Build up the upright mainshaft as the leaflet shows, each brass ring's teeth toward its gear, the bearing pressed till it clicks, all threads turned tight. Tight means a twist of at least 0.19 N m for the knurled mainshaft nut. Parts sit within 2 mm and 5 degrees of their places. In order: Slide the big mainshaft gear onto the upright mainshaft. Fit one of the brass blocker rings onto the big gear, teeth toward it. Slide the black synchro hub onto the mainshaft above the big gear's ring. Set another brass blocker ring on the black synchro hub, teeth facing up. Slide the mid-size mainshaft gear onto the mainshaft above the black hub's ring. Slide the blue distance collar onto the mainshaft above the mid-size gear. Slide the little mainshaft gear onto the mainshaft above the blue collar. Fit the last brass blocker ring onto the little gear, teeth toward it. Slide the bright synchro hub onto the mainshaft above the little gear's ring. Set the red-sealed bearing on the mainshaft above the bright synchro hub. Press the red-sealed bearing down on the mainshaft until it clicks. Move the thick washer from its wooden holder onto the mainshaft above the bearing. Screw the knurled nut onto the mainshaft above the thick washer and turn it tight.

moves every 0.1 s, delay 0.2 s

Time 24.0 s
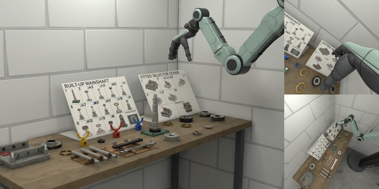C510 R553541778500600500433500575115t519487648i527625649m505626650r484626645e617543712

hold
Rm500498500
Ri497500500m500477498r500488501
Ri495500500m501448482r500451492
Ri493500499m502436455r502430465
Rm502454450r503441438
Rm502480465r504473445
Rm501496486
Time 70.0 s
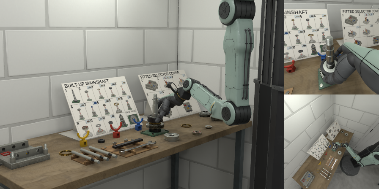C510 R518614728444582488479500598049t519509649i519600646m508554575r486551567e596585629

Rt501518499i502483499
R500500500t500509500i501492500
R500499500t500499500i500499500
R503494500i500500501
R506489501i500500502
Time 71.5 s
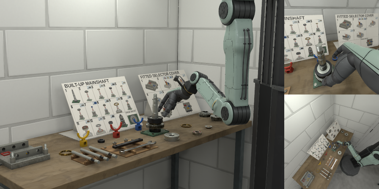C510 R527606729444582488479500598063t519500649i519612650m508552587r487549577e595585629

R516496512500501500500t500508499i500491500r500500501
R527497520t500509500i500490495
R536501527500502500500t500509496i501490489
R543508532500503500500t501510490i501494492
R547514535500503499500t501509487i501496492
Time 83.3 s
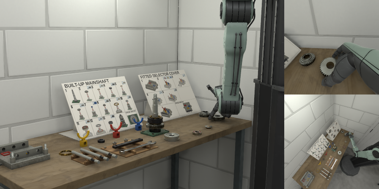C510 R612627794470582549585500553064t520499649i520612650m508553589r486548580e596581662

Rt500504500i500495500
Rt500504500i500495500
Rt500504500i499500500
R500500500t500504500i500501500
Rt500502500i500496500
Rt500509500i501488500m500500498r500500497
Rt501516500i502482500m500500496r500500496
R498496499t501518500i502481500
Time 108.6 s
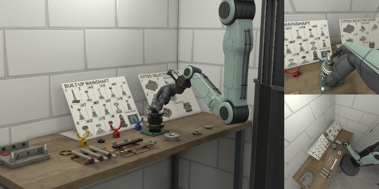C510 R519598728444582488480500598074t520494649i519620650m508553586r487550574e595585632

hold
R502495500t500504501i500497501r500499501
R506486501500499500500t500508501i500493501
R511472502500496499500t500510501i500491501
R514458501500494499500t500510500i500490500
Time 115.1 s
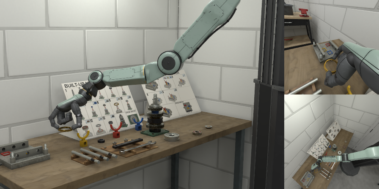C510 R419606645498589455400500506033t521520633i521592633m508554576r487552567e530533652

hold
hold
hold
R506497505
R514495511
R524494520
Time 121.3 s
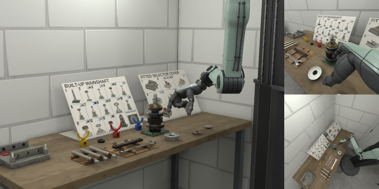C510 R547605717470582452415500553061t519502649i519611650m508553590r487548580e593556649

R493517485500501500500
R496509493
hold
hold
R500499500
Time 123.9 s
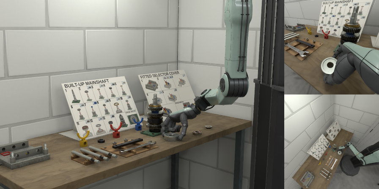C510 R537629699469582452416500555047t519511646i519600644m508553590r487548580e594557633

Rt501514504i502483500m500499496r500500496
Rt501516501i502482498
R500496500t501516499m500500496r500500497
R501487500500501500500t500516499m500500496r500500497
R502473504500502501500i502484498m500500496r500500497
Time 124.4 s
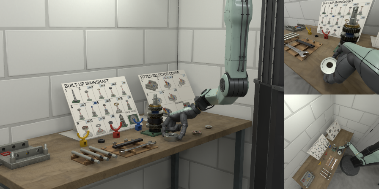C510 R537629699469582452416501555044t520513648i519599648m508552586r487548576e594557633

R504459509500502501500t503517499m500500496r500501497
R506446515500503500500m500500496r500501497
R506437520500504500500
R503434524499505501500m500501497r500501497
R499435526499505501500
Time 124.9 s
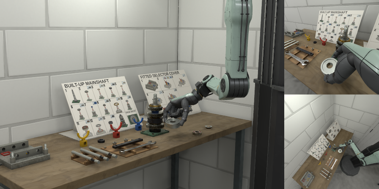C510 R539608704467583454419500559044t518512649i519599647m508552579r487549571e594557630

R491438528499506500500
R481442529499507500500m500501499r500502498
R469456527500508501500
R459477525500508501500
R461494521500507501500
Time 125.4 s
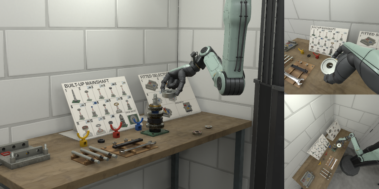C510 R531574720461582459428500569045t518512649i519599647m508554576r487552567e592556645

R472505516500505501500
R485508511
hold
R501500501501501500500
hold
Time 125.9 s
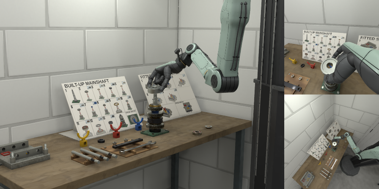C510 R518574728458582461433501574045t519512649i520599647m508554576r487552567e588555652

hold
R502503501496500504500
R503509502492500507500t504517498i501485498
R503517502494500506500
R501524501
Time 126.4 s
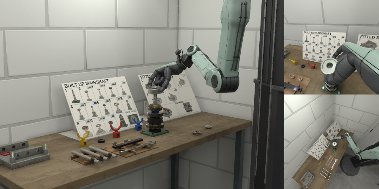C510 R518576728455579458433501574045t519512649i520599647m508554576r487552567e589555652

R501524500
R500519499
R501516500
R501515500
R500510500t500518499
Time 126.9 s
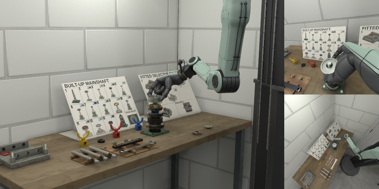C510 R518588728452575455433501574046t522511648i518598647m508554576r487552567e589555651

hold
hold
hold
R500500500
R500500500t502513500i502491501
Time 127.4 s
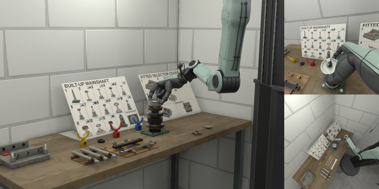C510 R519591729452576456433501574045t519512648i518598647m508554576r487552567e590555651

Rt501501502i501502504m500499503r500499502
Rt500489502i500519503m500500507r500498506
Rt500479499i501523500m500499512r500499508
Rt500484499i501517498m500499509r500498509
Rt500486497i501509498m500499506r500498507
hold
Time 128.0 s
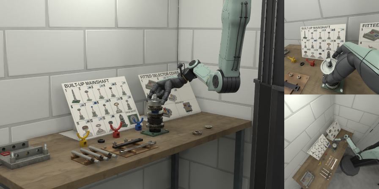C510 R519591729452576456433501574064t520501650i519616651m508553583r487550572e590555651

hold
hold
R506495504501501499500t500507501i500499500
R514491508503502497500t500510501i500496501
R525491509505503494500t500512501i500493501
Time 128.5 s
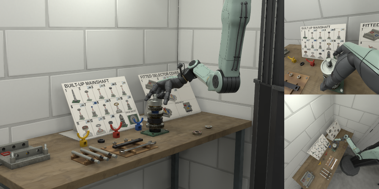C510 R519591729452576456433501574082t520487647i520625649m508552589r487548579e590555651

R535495507508504491500t500511500i500491501
R544506500510505487500t500511500i500490500
R550517494512506484500t499511500i499490500
R551526490512507484500t499508500i499490500
R549531487512507483500t500507500i500489500
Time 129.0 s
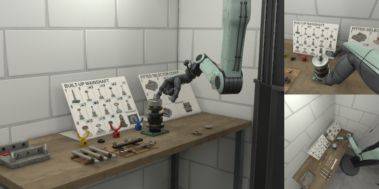C510 R538591732463588471440501580057t520506648i520612650m508552589r487548579e593557641

R547534486511507483500t500501500i500499500
R545535486510506484500t501506500i501496500m500500499r500500499
R539533488508505486500t500501500i500498500m499500500r500500501
R533529491507505488500t500502500i500495500
R525522494505503491500t500503500i500496500r500500501
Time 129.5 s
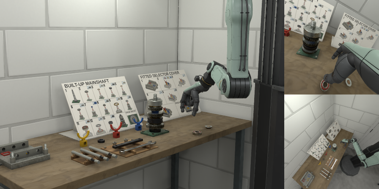C510 R563607727486599492450500586045t520513649i519603650m508552589r487548579e594556622

R517515496503502494500t500510500i501490500m500500497r500500497
R508508498501501496500t500501500i500499500m501500500r500500499
Rt500497500
Rm500500502r500500502
Rr500500501
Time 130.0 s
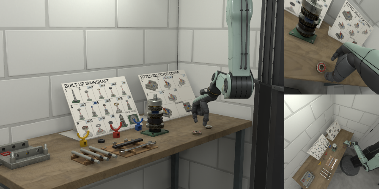C510 R575617724500600500455500589033t520521649i520593650m508552588r487548578e593554613

R499501500
R496506498
R493513496
R492519495
R492522495
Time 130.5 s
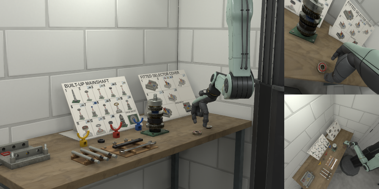C510 R574620723501600500455500589040t520516649i520597650m508552589r487548580e594554613

R494519496
R497515498
R499508499
hold
hold
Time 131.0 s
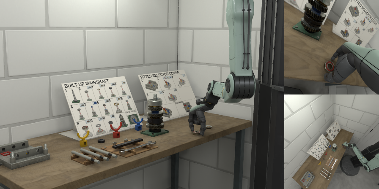C510 R571629721501600500455501589040t520516649i520597650m508552589r487548580e595554613

R500500500t500502500i500498500
Rt500506500i500495500
hold
Ri500495500
Rt500503500i500495500
Rt500503500i500495500
Rt500503500i500495500
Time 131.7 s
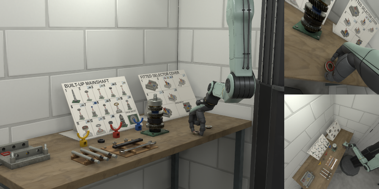C510 R571629722500600500455500589032t520521649i520592650m508552589r487548580e595554613

Rt500504500i500495500
Rt500504500i500495500
Rt500502500i500497500
Rt501508499i501492499m500500498r500500498
Rt501514497i502486497m500500496r500500496
R499499500t501515497i502485497
R496493500500501500500t501517497i502483496m500500496r500500496
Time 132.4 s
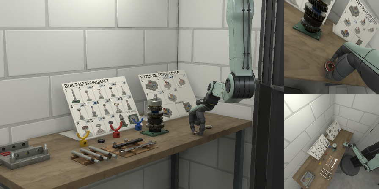C510 R571629722500600500455500589025t520525649i520586650m508552588r487548579e595554613

R492484501t501516497m500500496r500500497
R487473502500502500500m500500496r500500497
R481463504500503500500m500500496r500501497
R475454505500504500500
R470447505500506501500m500500496r500501497
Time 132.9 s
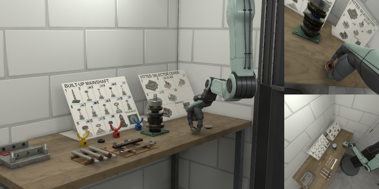C510 R568622722501600500456500590024t520525649i520585650m508552582r487548573e596554612

R467445505500507501500
R465446506500507500500m500501497r500501497
R462448507499507500500
R460451508499507500500
R458459508499507500500m500501499r499502499
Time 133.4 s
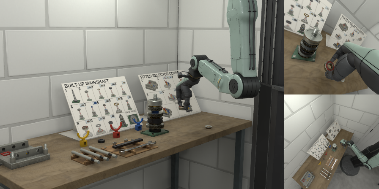C510 R551594725501600501467499594024t520525649i520585650m508553577r487550569e600556621

R459469507500506500500
R466483506500504500500
R476494504
R488499502
R497499501500500501500
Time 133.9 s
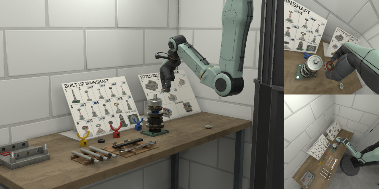C510 R529575729501600501479500598025t520525649i520585650m508554575r486552567e589556641

hold
hold
R490500497
R480501495
R479503495
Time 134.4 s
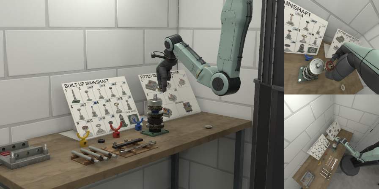C510 R526574729500600500479500598025t520525649i520585650m508554575r486552567e587556643

R483504496
R491506498
R498509499
R501513499
R501516500
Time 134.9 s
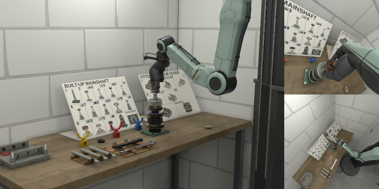C510 R517577727501600500479500598025t520525649i520585650m508554575r486552567e584556644

R500517500
R500515500
R500508500
R500502499
hold
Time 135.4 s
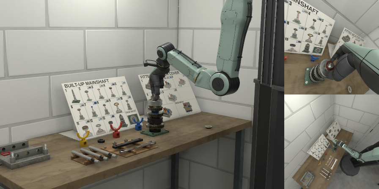C510 R518585727500600500479500598025t520525649i520585650m508554575r486552567e586556642

hold
R500500500t500512498i501488498
Rt500504499i500496499
R500498500t500499500i500501500
R500495500
R500493500t500499500
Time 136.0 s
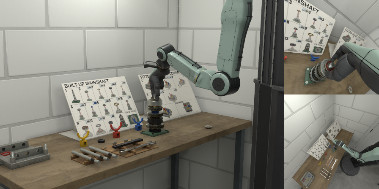C510 R518586727500600500479500598026t519525649i519586650m508554575r486552567e586556642

R500492500i500501500
R500492499t500497500i500503500m500500501r500499501
R500493499i500504500m500499506r500498505
R500496500t500498500m500498509r501497508
Rm500498509r501497508
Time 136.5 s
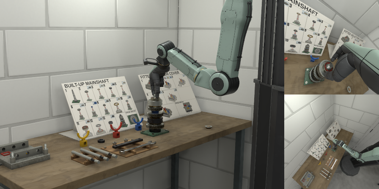C510 R518582727500600500479500598030t519522649i519589650m508554576r486552568e586556642

Rm500500507r500499506
Rm500500505r500500504
Rt500502500i500498500m500501504r500500503
Rt500506500i500494500
R501500500t500509500i500491500
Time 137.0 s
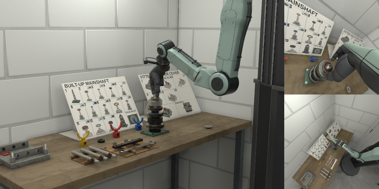C510 R518581727500600500479500598031t519521649i519591650m508552589r486549579e585556643

Rt500511500i501489500
Rt500507500i500496500
Rt500503499i500495499m500500499r500500499
Rt500499500i500498500m500499500r500500501
Rt500502500i501496500m500499500
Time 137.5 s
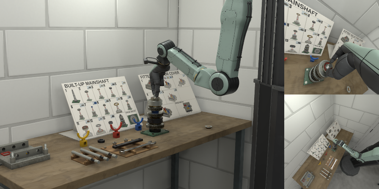C510 R518581727500600500479500598014t520533648i520579650m508553589r487548579e585556643

Rm500500501r500500501
Rt500504500m500501500
Rt500503499i500496499m500501499r500500499
Rt500500501i500499500m500501500
Rt500501500m500499500
Rt500504499i500496499m500500499r500500498
Rt500501500i499500500m500499500r500500501
Rr500500501
